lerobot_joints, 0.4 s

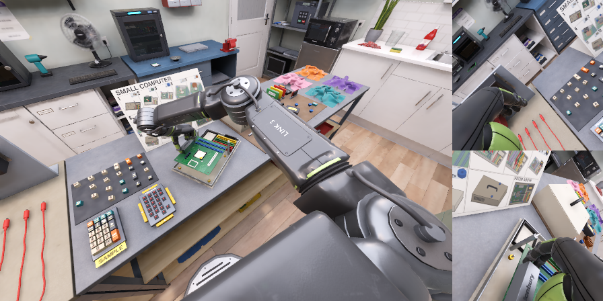R joints 96 4 -116 64 -104 92 -68, 581 -101 94, -13 -10 -99, 59 -81 0, 64, tips 15 7 124, 24 86 125, 6 86 125, -10 43 56, -22 42 51. L joints 6 107 26 115 100 -78 32, 392 373 372, 0 0 -100, -100 0 0, 96, tips 15 12 123, 21 -106 124, 4 -106 125, -13 -107 122, -28 -104 102. Torso joints 462. Base. Head -28 48. Camera 93 -35 569, 59 -32 -74, -47 -88 0
{"right_j1.pos": 96.0, "right_j2.pos": 4.3, "right_j3.pos": -116.2, "right_j4.pos": 64.2, "right_j5.pos": -104.4, "right_j6.pos": 91.8, "right_j7.pos": -68.3, "right_grip.pos": 67, "right_thumb_x.pos": 15.3, "right_thumb_y.pos": 6.6, "right_thumb_z.pos": 124.5, "right_index_x.pos": 24.1, "right_index_y.pos": 85.5, "right_index_z.pos": 125.2, "right_middle_x.pos": 6.1, "right_middle_y.pos": 85.7, "right_middle_z.pos": 125.5, "right_ring_x.pos": -10.4, "right_ring_y.pos": 43.0, "right_ring_z.pos": 55.7, "right_little_x.pos": -22.0, "right_little_y.pos": 41.8, "right_little_z.pos": 50.6, "left_j1.pos": 5.9, "left_j2.pos": 106.5, "left_j3.pos": 25.7, "left_j4.pos": 115.0, "left_j5.pos": 100.3, "left_j6.pos": -78.3, "left_j7.pos": 31.9, "left_grip.pos": 100, "left_thumb_x.pos": 15.0, "left_thumb_y.pos": 12.0, "left_thumb_z.pos": 123.1, "left_index_x.pos": 21.1, "left_index_y.pos": -105.6, "left_index_z.pos": 124.2, "left_middle_x.pos": 4.0, "left_middle_y.pos": -106.2, "left_middle_z.pos": 125.3, "left_ring_x.pos": -12.6, "left_ring_y.pos": -106.9, "left_ring_z.pos": 121.5, "left_little_x.pos": -28.2, "left_little_y.pos": -104.4, "left_little_z.pos": 102.2, "t1.pos": 461.9, "forward.pos": 0.0, "left.pos": 0.0, "turn_left.pos": 0.0, "pan.pos": -28.1, "tilt.pos": 47.9}

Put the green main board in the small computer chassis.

{"right_j1.pos": 93.5, "right_j2.pos": 3.4, "right_j3.pos": -117.2, "right_j4.pos": 62.5, "right_j5.pos": -105.5, "right_j6.pos": 90.2, "right_j7.pos": -67.7, "right_grip.pos": 51, "right_thumb_x.pos": 15.9, "right_thumb_y.pos": 38.6, "right_thumb_z.pos": 119.5, "right_index_x.pos": 22.7, "right_index_y.pos": 69.4, "right_index_z.pos": 123.8, "right_middle_x.pos": 6.1, "right_middle_y.pos": 69.4, "right_middle_z.pos": 122.1, "right_ring_x.pos": -10.2, "right_ring_y.pos": 42.4, "right_ring_z.pos": 55.9, "right_little_x.pos": -21.5, "right_little_y.pos": 41.3, "right_little_z.pos": 51.5, "left_j1.pos": 5.9, "left_j2.pos": 106.5, "left_j3.pos": 25.7, "left_j4.pos": 115.0, "left_j5.pos": 100.3, "left_j6.pos": -78.3, "left_j7.pos": 31.9, "left_grip.pos": 100, "left_thumb_x.pos": 15.0, "left_thumb_y.pos": 12.0, "left_thumb_z.pos": 123.1, "left_index_x.pos": 21.1, "left_index_y.pos": -105.6, "left_index_z.pos": 124.2, "left_middle_x.pos": 4.0, "left_middle_y.pos": -106.2, "left_middle_z.pos": 125.3, "left_ring_x.pos": -12.6, "left_ring_y.pos": -106.9, "left_ring_z.pos": 121.5, "left_little_x.pos": -28.2, "left_little_y.pos": -104.4, "left_little_z.pos": 102.2, "t1.pos": 462.0, "forward.pos": -0.1, "left.pos": 0.2, "turn_left.pos": 0.0, "pan.pos": -28.0, "tilt.pos": 47.9}
